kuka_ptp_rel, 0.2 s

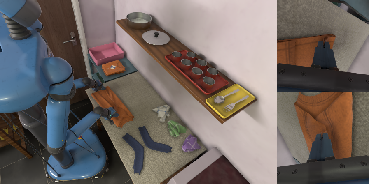R joints -18 -30 119 -12 -51 -71, 385 -155 42, 64 4 -77, -77 -4 -64, 3. L joints -14 -20 111 -14 -53 -69, 443 170 32, 64 4 -77, 77 4 64, 2. Torso joints 725. Base. Camera 35 -791 1147, 44 50 -75, 80 -59 7

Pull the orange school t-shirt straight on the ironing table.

R: PTP_REL {A1 0.35, A2 0.75, A3 -0.43, A4 0.35, A5 -0.28, A6 -0.55}
R: GRIP(18.3)
L: PTP_REL {A1 -0.33, A2 -0.64, A3 0.42, A4 -0.27, A5 0.10, A6 0.46}
L: GRIP(17.5)
